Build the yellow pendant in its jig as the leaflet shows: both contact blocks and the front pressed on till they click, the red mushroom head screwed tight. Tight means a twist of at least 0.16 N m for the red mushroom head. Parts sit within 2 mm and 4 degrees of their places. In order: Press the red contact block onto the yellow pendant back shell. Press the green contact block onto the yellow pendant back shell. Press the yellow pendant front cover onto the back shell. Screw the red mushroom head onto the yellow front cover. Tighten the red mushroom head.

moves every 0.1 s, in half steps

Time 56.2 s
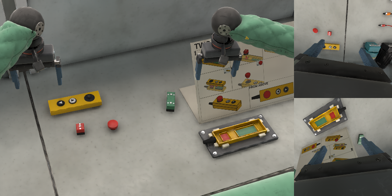C546 R566747515500600500401500484110e683712473 L430729482500600500401500484110e380695367

R503498499 L503496499500500500494
R514490509 L510512503500512500500
R531478527 L518538510500532500484
R551466545 L528562517500552500500
R565458560 L535580523500564500490e505520544
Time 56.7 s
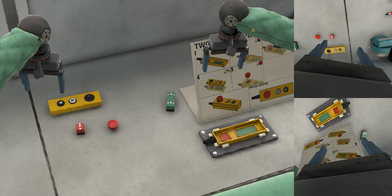C546 R571743521500600500401500484110e685712471 L433737485500600500400500506094e380698371

R573454567 L538588526502572501500e508518547
R575452568 L538590526502574501490e509522551
R569456561 L538588525500574500500e510528555
R560462555 L538590525500574500490e512528556
R548470542 L538592527500574500500e513530559
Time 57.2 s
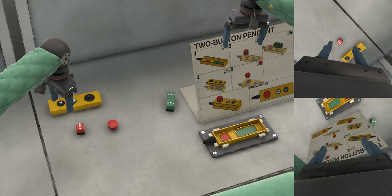C546 R590732540500600499401500484110e689710469 L443764493500600500431500572064e381704381

R533478529502500501500 L538590527500574500490e515528559
R520484517 L536590524503574499500e517530560
L536590524503574499500e518532558
L529580520500552500500e519528554
L521568513500524500500e515526545
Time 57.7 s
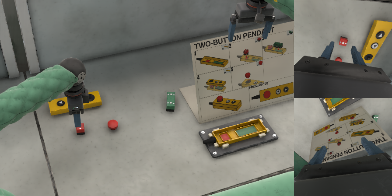C546 R593729544500600500401500484110e689709468 L451787500500600499481501598054e384712394

L513542506e511518531
L506518502
L503504499
hold
hold
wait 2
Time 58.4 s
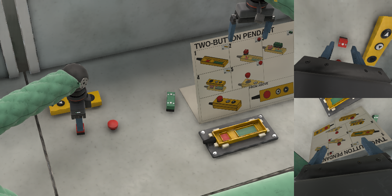C546 R593729544500600500401500484110e689709468 L453793501500600500483500599054e384714396

hold
R503496497 L501492496
R504494495
hold
hold
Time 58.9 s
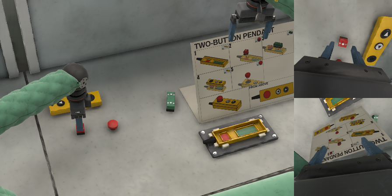C546 R593729543500600500401500484110e690709468 L452793501500600500483500599054e384714396

hold
L503512499500500500493
L503528499500500500488
L500532500
L500526500
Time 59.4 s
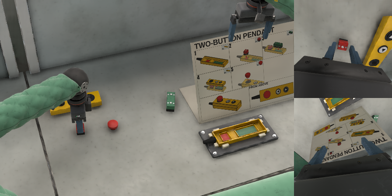C546 R593729543500600500401500484110e690709468 L452799501500600500483500599042e384716397

L503514499
hold
hold
L501496498500500500460
L501496498500500500460
L501498498502500501460
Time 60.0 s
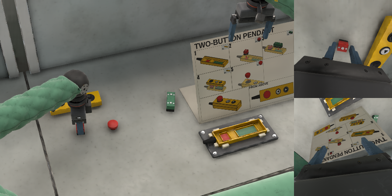C546 R593729543500600500401500484110e690709468 L453800501500600500483500599037e384717398

L501496498502500501463
L501498498
hold
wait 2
L507470498e512484514
L520444498
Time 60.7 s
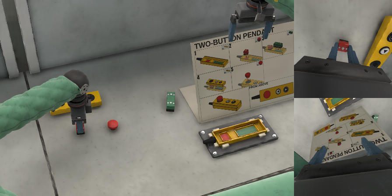C546 R593729543500600500401500484110e690709468 L453800501500600500483500599029e384716397

L552434493500498500500
L583446490
R503498499 L601464492499496502500e545470558
L610482490500494500500e554470567
L610492488500496500500e554478567
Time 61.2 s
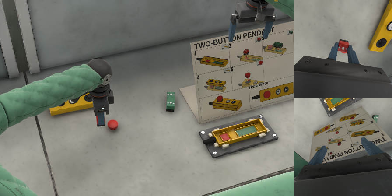C546 R593729543500600500401500484110e689709468 L474787500499600500480500598029e392707406

L612494489500496500500e558484570
L610494488501494498500e560486569
L613494487e565486568
L610494489500496500500e568490570
L612494489500494500500e575488569
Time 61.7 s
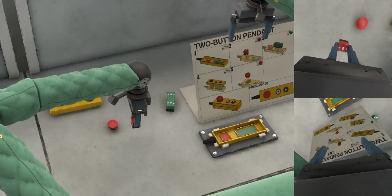C546 R593729543500600500401500484110e690709468 L501786499500600500477499597029e407701423

L608494490501494498500e576490566
L608494490501496498500e577490562
L608494490500496500500e581492563
L608494490500494500500e584494560
L606494489501494498500e585496556
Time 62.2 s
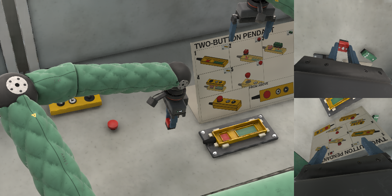C546 R594729544500600500401500484110e690709468 L534785497499600500471500596029e428695439

L609494488501496498500e590498553
L610492488501496498500e593500552
L606494489500496500500e594502548
L606496489500494500500e595502544
L598500489501494498500e589508538
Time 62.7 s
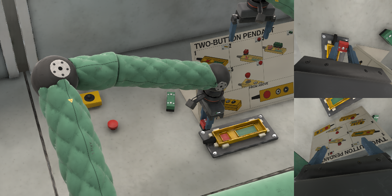C546 R594729544500600500401500484110e689709468 L561785496499600500467500595029e452692451

L585504491e577514535
L565508493501498498500e564518529
L544516495
L525522495
L511518497
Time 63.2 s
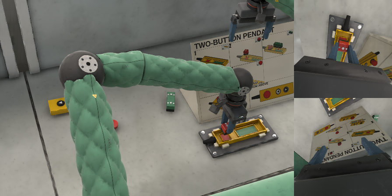C546 R594729543500600500401500484110e689709468 L580789495500600500465500594029e466694457

L503512497
L499506497
L497502497
hold
L499498497
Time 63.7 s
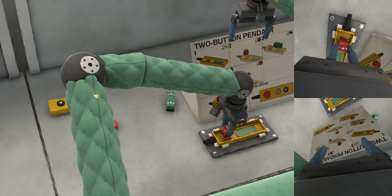C546 R594729543500600500401500484110e689709468 L580791495500600500465500594029e466695458

hold
hold
hold
hold
L497498497
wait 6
L497502497
L497510497
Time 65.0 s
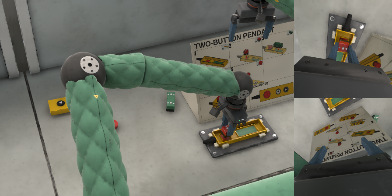C546 R594729543500600500401500484110e689709468 L580791495500600500465500594029e466696458

L499512497
L499512497
L499510497
L499510497e510512507
L498508499
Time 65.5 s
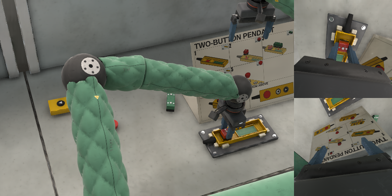C546 R594729544500600500401500484110e689709468 L580796495500600500465500594029e466697458

L498510499
L498514499
L498516499
L498516499
hold
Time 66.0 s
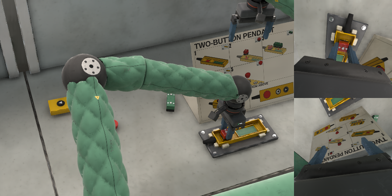C546 R594729543500600500401500484110e689709468 L580796495500600500465500594029e467698459

L499508497
L499502497
L499500497
hold
hold
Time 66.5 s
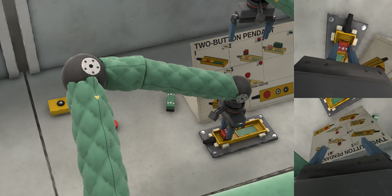C546 R594729544500600500401500484110e689709468 L580796495500600500465500594029e466698459

hold
L499496497
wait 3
L499496497500500500520
hold
hold
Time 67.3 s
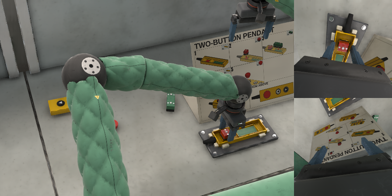C546 R594729543500600500401500484110e689709468 L580796495500600500465500594049e466697459

hold
L499498497
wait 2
L492474500
L479454502500502500506
L446454506500506500500e455492484
L413470510500512500512e429502478
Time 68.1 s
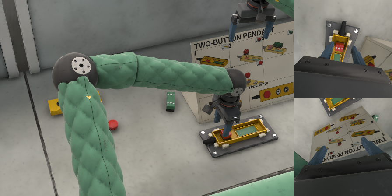C546 R594729543500600500401500484110e689709468 L575789495500600500467500594055e461695455

L395484515500514500500e415514476
L392494516500518500508e417524476
L394498523500520500500e422528476
L397500528500518500509e426530475
L403500541500518500500e439532481
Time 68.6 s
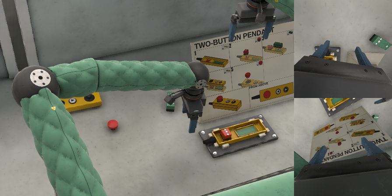C546 R594729544500600500401500484110e689709468 L547788501501600500482500598081e437698446

L412500554501518503508e454532488
L429502572501520503500e479534502
L454502586500518500508e505538518
L478502598500518500500e528538532
L496502593502516501503e542536538
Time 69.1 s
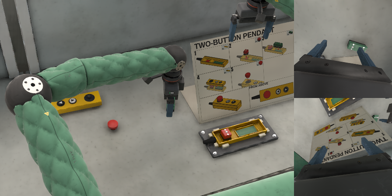C546 R594729544500600500401500484110e690709468 L530789521500600499500501600097e432704446

L502504580502512501500e546536540
L504506562502508501500e540532533
L502510540e533528527
L501514523502502501500e525524520
L501510511
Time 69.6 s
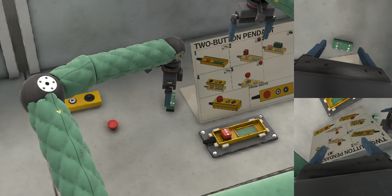C546 R594729543500600500401500484110e689709468 L530792536500600500507500600100e439710452

L501504504
hold
hold
L499498496
hold
